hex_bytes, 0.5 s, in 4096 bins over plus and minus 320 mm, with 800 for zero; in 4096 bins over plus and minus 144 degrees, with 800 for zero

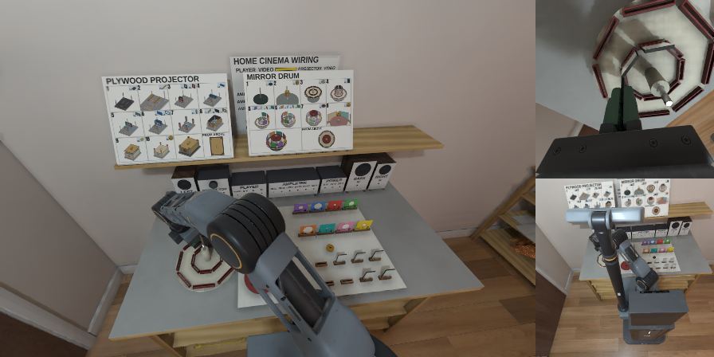R -256 606 410, 9 99 12, 78 1 -63, 3. Base. Head -6 39. Camera 740, 0 63 78, 100 0 0

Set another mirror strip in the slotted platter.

7ED7F98427FC7FF800FFE800800800800800
